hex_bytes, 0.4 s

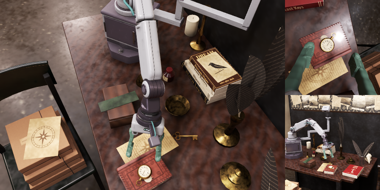R 5 687 287, -10 91 -41, -99 -5 13, 70. Camera 836, 0 81 59, 100 0 0

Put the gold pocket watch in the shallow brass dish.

7F87AB9A08B77F57BB549
